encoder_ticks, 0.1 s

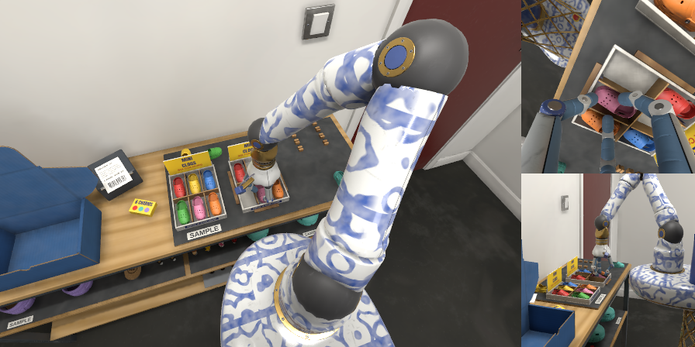R joints 48 32 56 135 -49 36 46, 381 7 56, 0 0 -100, 100 1 0, 34, tips 0 -25 146, 21 12 146, -22 12 147. Torso joints 540. Base. Head -17 56. Camera 8 130 732, 53 -16 -83, -29 -96 0
2592,2416,2687,3580,1492,2461,2571,34,0,-25,146,21,12,146,-22,12,147,540,0,0,2048,1853,2685

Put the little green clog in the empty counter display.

2605,2408,2702,3579,1508,2469,2559,40,0,-28,146,24,14,146,-24,14,146,540,0,0,2048,1853,2685
